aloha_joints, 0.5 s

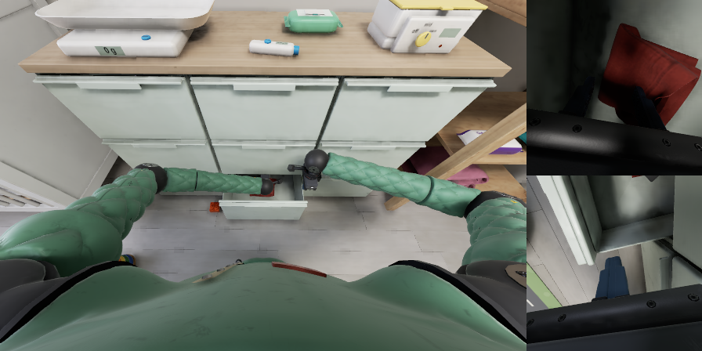R joints 40 52 -71 124 50 -86 -21, 546 -196 322, 4 0 -100, 100 -1 4, 0. L joints 51 22 -104 86 7 -62 9, 711 -11 93, 62 -1 -79, -79 1 -62, 55. Torso joints 295. Base. Head 0 56. Camera 141 5 1044, 54 -1 -84, 0 -100 0
[0.887, 0.380, -1.814, 1.502, 0.121, -1.088, 0.161, 0.50, 0.700, 0.909, -1.245, 2.168, 0.879, -1.507, -0.372, 0.00, 0.295, 0.000, 0.000, 0.000, -0.003, 0.977]

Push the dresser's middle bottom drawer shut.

[0.905, 0.403, -1.821, 1.577, 0.232, -1.120, 0.126, 0.37, 0.701, 0.910, -1.244, 2.170, 0.881, -1.509, -0.372, 0.00, 0.294, 0.000, 0.000, 0.000, -0.003, 0.977]
